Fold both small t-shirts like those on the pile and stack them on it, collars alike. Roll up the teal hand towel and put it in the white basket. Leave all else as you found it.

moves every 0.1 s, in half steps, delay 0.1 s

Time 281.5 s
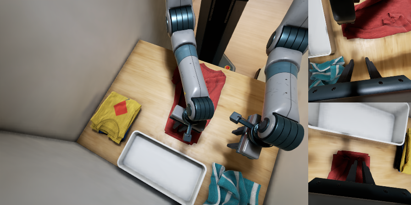C569 R502690286475597496414480546020e509620373 L555672269492600504546500589046e595622342

R499472583501502493500
R495472600503502490503
R493472616503500490500
R491474628504500488504
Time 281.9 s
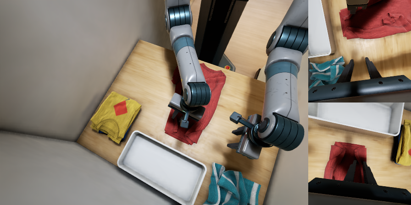C569 R502685298479598496413483547025e508627383 L555672269492600504546500589046e595622342

R490474637503500487500
R489476641504500485504
R486476644504500485500
R488480635505500487503
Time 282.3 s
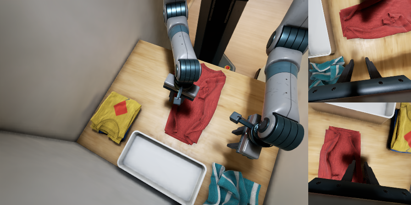C569 R501681318486599497412489547033e505635400 L555672269492600504546500589046e595622342

R489484618504500488500
R491486599503500490500
R494486589502500491503e568510563
R493488581503500492500e603504550
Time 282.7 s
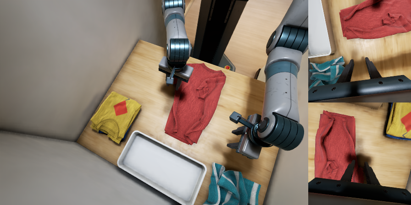C569 R499679335492600498411494546039e504640416 L555671269492600504546500589046e595622342

R498492562e601498530
hold
hold
hold
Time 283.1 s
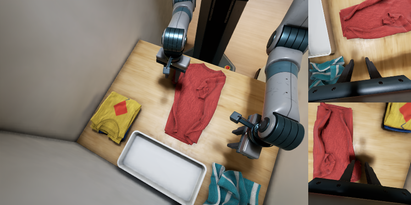C569 R499678344495600499411496546039e517641423 L555671269492600504546500589046e595622342

hold
hold
hold
hold
hold
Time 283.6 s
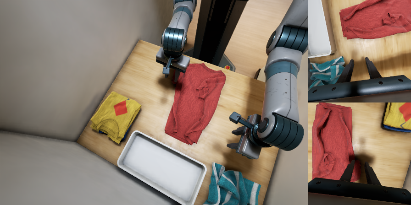C569 R498678344495600499411496546039e518640423 L555672269492600504546500589046e595622342

R500500500
hold
hold
R502498501
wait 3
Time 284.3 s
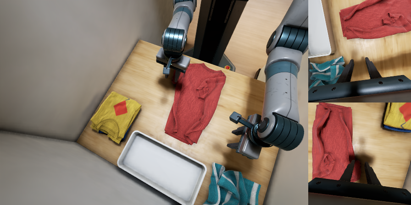C569 R498678344495600499411496546039e518640423 L555672269492600504546500589046e595622342

hold
R501504508
R503516522498500499500e479506527
R505532545e457512555
R509544566499500494500e436514582
R516552581501500493500e428510596
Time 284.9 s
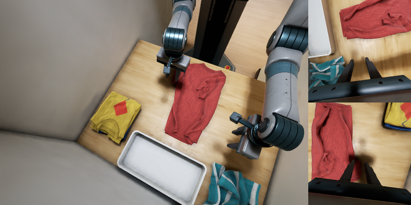C569 R499680346495600499411496546039e516641426 L555672269492600504546500589046e595622342

R519548583502500491500e430506593
R520538572502500491500e445502574
R515524550
L502498501
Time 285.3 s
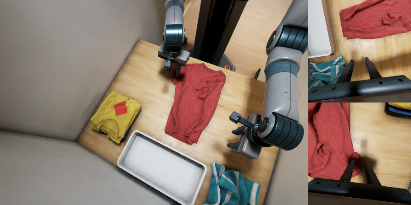C569 R501687358498600499411499546039e506642440 L555671269492600504546500589046e595622342

hold
hold
hold
R503510502500500497503
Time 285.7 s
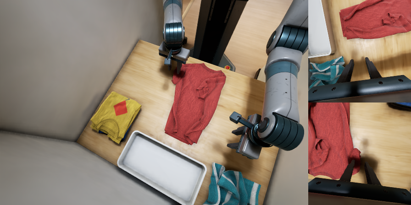C569 R502689361500600500411500546039e504642444 L555671269492600504546500589046e595622342

R505522504498500496500
R508536506498500493500
R508542506496500492500
R506542505
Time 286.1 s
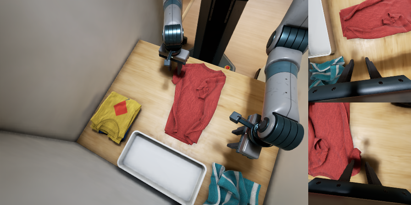C569 R503692361502600499411502546042e504642445 L555671269492600504546500589046e595622342

R505536504497500495500
R500532503
R500526503497500498500
R500522503
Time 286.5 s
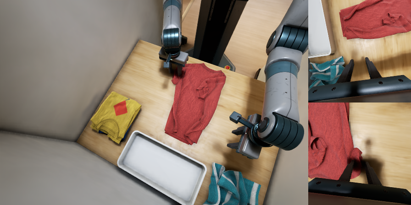C569 R503698362505600498411506546042e504642447 L555671269492600504546500589046e595622342

R500516503
R502508501498500499500
hold
hold
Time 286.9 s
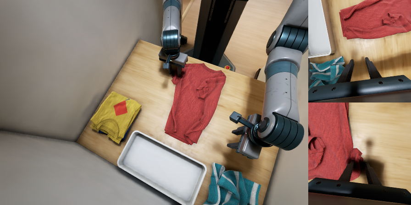C569 R503701362506600497411507546042e504642448 L555671269492600504546500589046e595622342

hold
R502502501500500500494
R503502500500500500488
R506502499
R506502499502500501493
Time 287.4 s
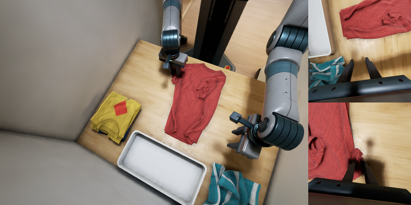C569 R504701361507600497412507546030e504642448 L555671269492600504546500589046e595622342

R506502499
R506502499502500501494
R506502499
R506502499500500500493
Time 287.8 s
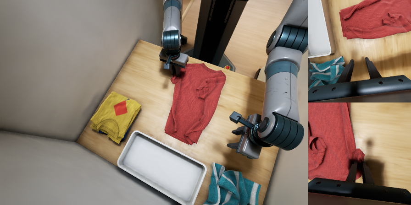C569 R504700361506600497411507546017e504642448 L555671269492600504546500589046e595622342

R507502501
R506504499500500500496
R507504501
R507504501
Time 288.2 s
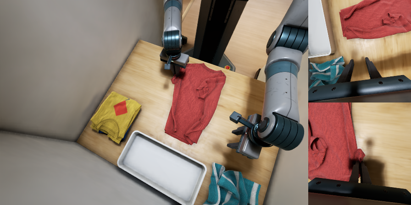C569 R505700361507600497411507546006e505642447 L555671269492600504546500589046e595622342

R508504499
R508502499
hold
hold
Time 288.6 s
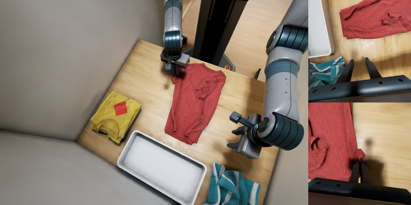C569 R506700360506600497412507546006e505642447 L555671269492600504546500589046e595622342

hold
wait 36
R504494501499500502500
R504484501500500503500
R506474499502500504500
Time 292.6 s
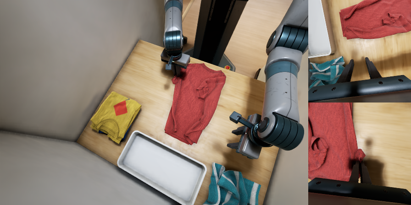C569 R506700360506600497412507546006e506642447 L555671269492600504546500589046e595622342

R507466498503500505500
R512462494502500507500
R516460492502500507500
R522460492504500508500
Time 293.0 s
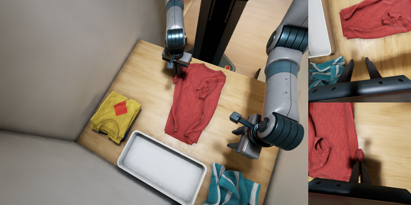C569 R507696360504600498411504546006e507642445 L555671269492600504546500589046e595622342

R526458490504500508500
R534460486504498508500
R538462484504500508500
R543466480504500508500
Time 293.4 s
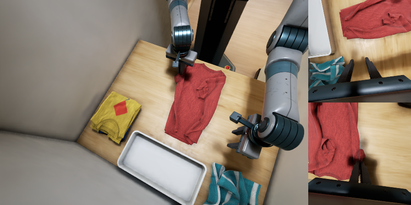C569 R511690358500600500411500546006e509642441 L555671269492600504546500589046e595622342

R547472479505500509500
R551478477507500508500
R553484475505500509500
R554492474504500508500
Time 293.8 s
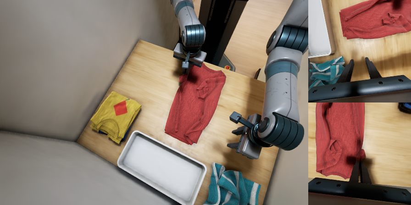C569 R516686355496600502411495546006e514642435 L555671269492600504546500589046e595622342

R553500475504500508500
R550508475504500508500e515494458
R546514480504500508500e508494461
R542520482504500508500e492496461
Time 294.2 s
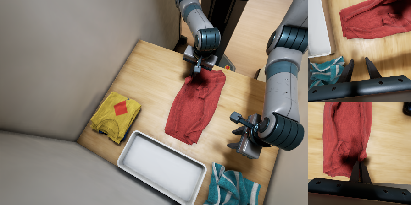C569 R525685351491599505412489546006e520641428 L555671269492600504546500589046e595622342

R535524484504500508500e488496463
R530530488504500508500e490496467
R523532490
R518532494503500505500e496496479
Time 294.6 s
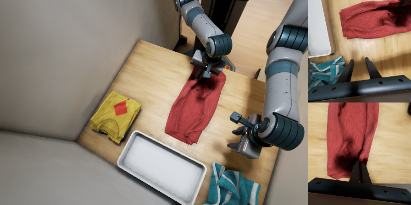C569 R531689348486599507412484545006e518640423 L555671269492600504546500589046e595622342

R514530495502500504500e493498479
R508528499503500505500
R503526500502500504500
R502518501
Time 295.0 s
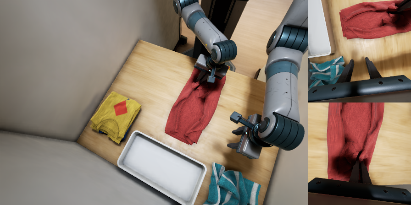C569 R534693347483598509413481545006e518640420 L555671269492600504546500589046e595622342

hold
hold
hold
hold
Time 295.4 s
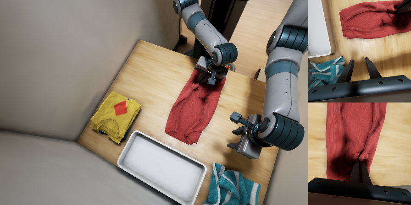C569 R534696346482598510413479545006e518640420 L555671269492600504546500589046e595622342

R499500502500500500505
hold
R500500500500500500508
R502500501
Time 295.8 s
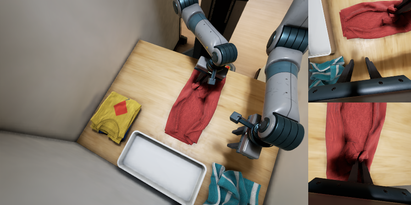C569 R534696346482598510413479545019e518640420 L555671269492600504546500589046e595622342

R502500501500500500507
R502500501
R506500499
R508500496498500499500e491498488
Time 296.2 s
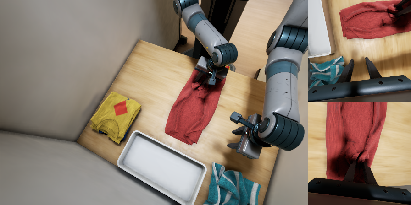C569 R534697346482598510413479545026e518640420 L555671269492600504546500589046e595622342

R513498493497500498500e491498485
R516498490497500495500
R517496488
R516496490496500492500
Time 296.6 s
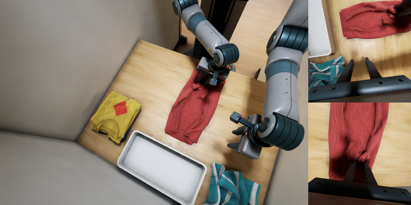C569 R536697345483598509413481545026e517640418 L555671269492600504546500589046e595622342

R512492491
R505486494496500492500
R499474492
R495464491497500495500
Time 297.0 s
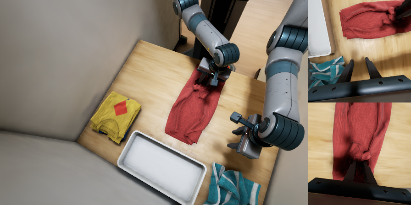C569 R538696343486599507412485545026e518640418 L555671269492600504546500589046e595622342

R491454488497500495500
R493448487497500495500
R493454487497500495500e477498477
Re451498469
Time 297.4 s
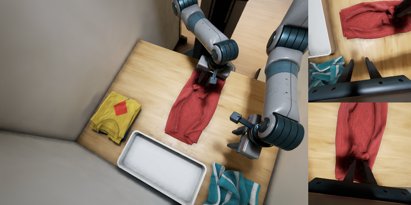C569 R537689341489599505412488546026e517639417 L555672269492600504546500589046e595622342

R497484498e421496461
Re408492456
Re403488449
Re404482448
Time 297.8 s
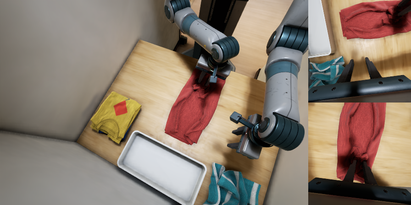C569 R537686340490599504412489546026e508639412 L555671269492600504546500589046e595622342

Re405476443
Re409470441
Re411466438
Re417462435
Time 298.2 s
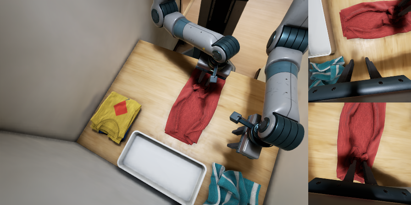C569 R537686340490599504412489546026e494636404 L555671269492600504546500589046e595622342

Re419456432
Re424450428
Re428444426
R499498502501500498500e434440425
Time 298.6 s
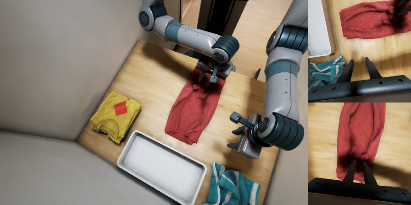C569 R537686340490599504412489546026e481630394 L555671269492600504546500589046e595622342

Re440436425
Re445432424
Re452428422
R497496500501500498505e455422421
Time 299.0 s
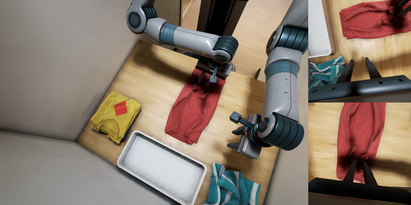C569 R537686340490599504412489545026e472621383 L555671269492600504546500589046e595622342

R486480492501500496500e452422432
R473460479498500493510e446432452
R459444468497500490500e440442473
R448436462497500490505
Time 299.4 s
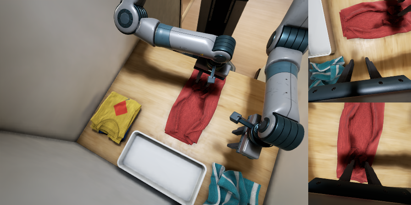C569 R534683338492600504411491545041e465610373 L555672269492600504546500589046e595622342

R450442463496500492500
R457454471498500493500
R472470481
hold
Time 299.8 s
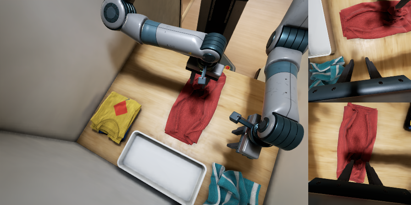C569 R527675333496600502411496546046e456603372 L555671269492600504546500589046e595622342

hold
hold
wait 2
R501496498
R501496493497498500500
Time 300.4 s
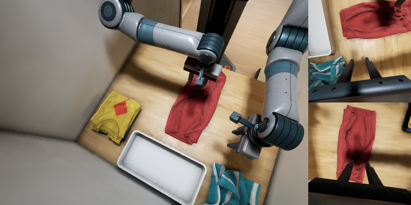C569 R526674332497600502411496546046e454602372 L555671269492600504546500589046e595622342

R502492484496494499500e505500497
R503490474494490498500e507502498
R504486465494486498500e511504496
R505482455493482499500e514506495
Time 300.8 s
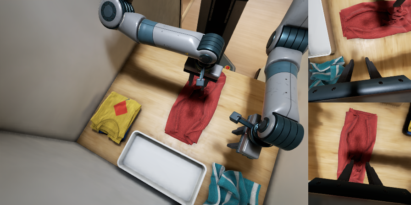C569 R526673329498600500410498543046e454602371 L555671269492600504546500589046e595622342

R503478444491478498500e518508494
R503476434488474499500e521508493
R501472427488472499500e522510494
R498470422487468500500e525510494
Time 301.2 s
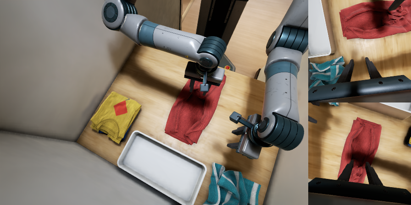C569 R527670320499600496405500532046e457603371 L555671269492600504546500589046e595622342

R494466417486466502500e528512494
R489464413486464502500e531514493
R485462409485462503500e532514495
R478462412486460505500e532514495
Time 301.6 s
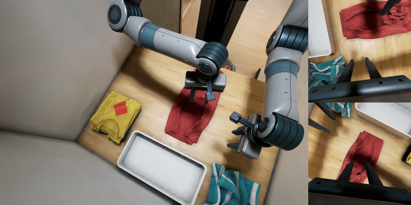C569 R526665307500599489401502515046e460605370 L555671269492600504546500589046e595622342

R474462413486458505500e535514494
R466466417488458506500e536516496
R460468421489456507500e536516496
R455472427491456508500e539516495
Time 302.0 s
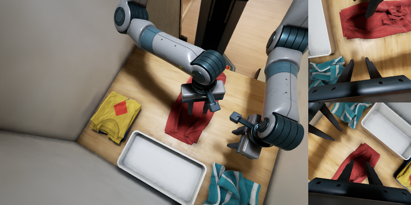C569 R522660294501599483400500493046e465607369 L555671269492600504546500589046e595622342

R451478436493456509500e539514495
R448484444495456509500e541514496
R444490451497456510500e540514498
R444498461500456510500e541514496
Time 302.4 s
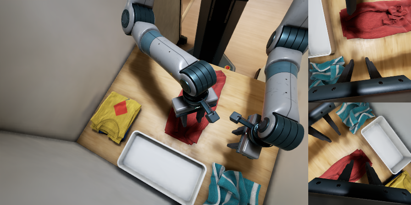C569 R514657283502598480405496470046e471609369 L555671269492600504546500589046e595622342

R442506470501456508500e540514498
R445512480504456508500e538514497
R445518490505456507500e537512498
R450522496506456505500e537512498
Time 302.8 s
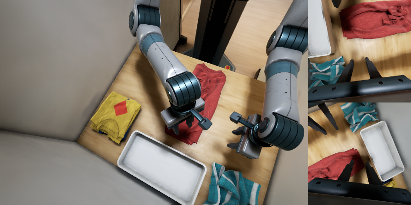C569 R506658278502598482415493449046e477612369 L555672269492600504546500589046e595622342

R454526504508458503500e536510500
R459532511509460502500e534510499
R464534517510462500500e531510499
R468534518508464499500e528508499
